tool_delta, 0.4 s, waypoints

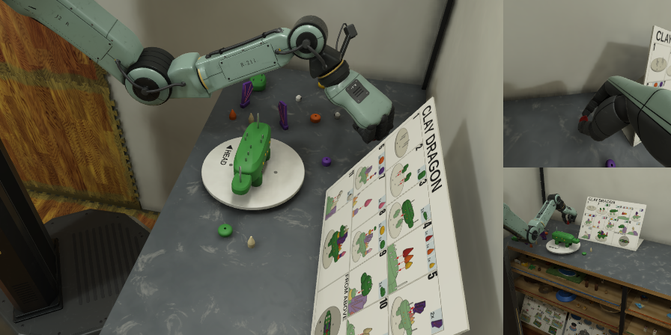R 262 638 775, 27 94 22, 64 -1 -77, 3, tips 20 39 148, 22 69 150, 8 53 78, -14 50 70. Base. Camera 715, 0 69 72, 100 1 0

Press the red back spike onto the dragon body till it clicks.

R435471447506500486497t501512496i502488496m500500498r500502498 B500500500
